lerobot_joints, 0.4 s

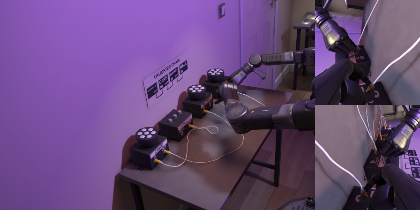R joints 69 57 -68 75 116 -42 -109, 640 -328 69, 69 -1 -73, 1 100 0, 2, tips 16 34 125, 16 58 126, 7 45 64, -10 43 57, -22 42 51. L joints 76 0 -79 62 50 -36 -38, 641 -161 67, 69 -1 -72, 2 100 0, 2, tips 15 -35 124, 16 -60 124, 6 -45 63, -10 -43 56, -22 -42 51. Torso joints 216. Base. Camera -81 1257 962, 56 -68 -48, -81 -56 -14
{"right_j1.pos": 68.9, "right_j2.pos": 57.1, "right_j3.pos": -67.8, "right_j4.pos": 74.6, "right_j5.pos": 115.9, "right_j6.pos": -41.7, "right_j7.pos": -109.0, "right_grip.pos": 3, "right_thumb_x.pos": 16.2, "right_thumb_y.pos": 33.9, "right_thumb_z.pos": 124.6, "right_index_x.pos": 15.8, "right_index_y.pos": 57.9, "right_index_z.pos": 125.6, "right_middle_x.pos": 6.9, "right_middle_y.pos": 44.7, "right_middle_z.pos": 63.5, "right_ring_x.pos": -9.8, "right_ring_y.pos": 43.2, "right_ring_z.pos": 56.7, "right_little_x.pos": -21.9, "right_little_y.pos": 41.6, "right_little_z.pos": 50.9, "left_j1.pos": 76.3, "left_j2.pos": -0.2, "left_j3.pos": -79.3, "left_j4.pos": 62.1, "left_j5.pos": 50.3, "left_j6.pos": -36.3, "left_j7.pos": -37.6, "left_grip.pos": 2, "left_thumb_x.pos": 15.3, "left_thumb_y.pos": -35.4, "left_thumb_z.pos": 123.9, "left_index_x.pos": 16.2, "left_index_y.pos": -59.7, "left_index_z.pos": 124.5, "left_middle_x.pos": 6.4, "left_middle_y.pos": -44.5, "left_middle_z.pos": 63.1, "left_ring_x.pos": -10.0, "left_ring_y.pos": -43.0, "left_ring_z.pos": 55.9, "left_little_x.pos": -21.9, "left_little_y.pos": -41.7, "left_little_z.pos": 50.9, "t1.pos": 215.9, "forward.pos": 0.0, "left.pos": 0.0, "turn_left.pos": 0.0}

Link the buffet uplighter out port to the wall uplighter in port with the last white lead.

{"right_j1.pos": 69.4, "right_j2.pos": 56.5, "right_j3.pos": -68.9, "right_j4.pos": 73.1, "right_j5.pos": 117.6, "right_j6.pos": -42.2, "right_j7.pos": -110.7, "right_grip.pos": 0, "right_thumb_x.pos": 16.0, "right_thumb_y.pos": 42.0, "right_thumb_z.pos": 122.5, "right_index_x.pos": 16.4, "right_index_y.pos": 50.3, "right_index_z.pos": 123.6, "right_middle_x.pos": 6.8, "right_middle_y.pos": 44.8, "right_middle_z.pos": 63.4, "right_ring_x.pos": -9.9, "right_ring_y.pos": 43.3, "right_ring_z.pos": 56.7, "right_little_x.pos": -21.4, "right_little_y.pos": 41.3, "right_little_z.pos": 51.5, "left_j1.pos": 76.1, "left_j2.pos": -0.8, "left_j3.pos": -79.3, "left_j4.pos": 61.0, "left_j5.pos": 50.4, "left_j6.pos": -36.3, "left_j7.pos": -37.6, "left_grip.pos": 0, "left_thumb_x.pos": 16.0, "left_thumb_y.pos": -41.0, "left_thumb_z.pos": 122.4, "left_index_x.pos": 17.0, "left_index_y.pos": -54.0, "left_index_z.pos": 122.7, "left_middle_x.pos": 6.4, "left_middle_y.pos": -44.6, "left_middle_z.pos": 63.3, "left_ring_x.pos": -10.2, "left_ring_y.pos": -43.3, "left_ring_z.pos": 55.8, "left_little_x.pos": -21.5, "left_little_y.pos": -41.5, "left_little_z.pos": 51.4, "t1.pos": 215.5, "forward.pos": -0.1, "left.pos": 0.0, "turn_left.pos": 0.0}
